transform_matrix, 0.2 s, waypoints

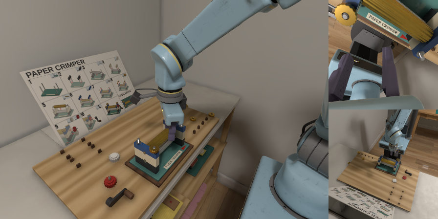R 436 137 972, 0 0 -100, 71 -70 0, 44. Camera 207 479 1277, 50 -69 -52, -81 -59 2
matrix: 0.701 0.713 0.005 0.436 0.713 -0.701 0.003 0.137 0.006 0.001 -1.000 0.972; gripper: 0.044

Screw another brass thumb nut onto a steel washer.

matrix: 0.366 0.930 -0.002 0.431 0.930 -0.366 -0.002 0.083 -0.003 -0.001 -1.000 0.966
